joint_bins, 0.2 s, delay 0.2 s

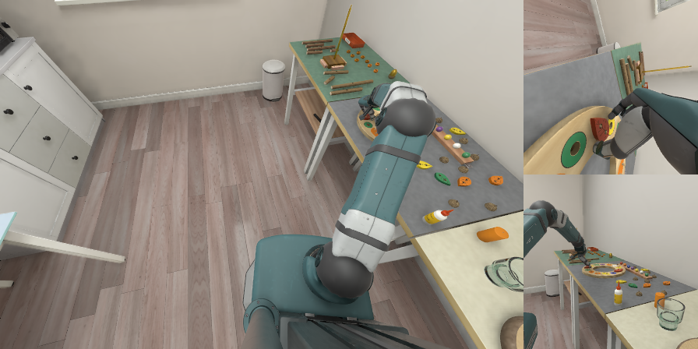R joints 21 51 68 17 -52, 763 -285 36, 12 -55 -83, 95 31 -7, 32, tips 15 14 124, 15 78 126, 6 44 68. Torso joints 470. Base. Camera 9 178 628, 53 4 -85, 7 -100 0

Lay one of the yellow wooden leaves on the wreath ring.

128 124 130 129 128 86 128 128 128 128 128 128 128 127 130 128 128 128 128
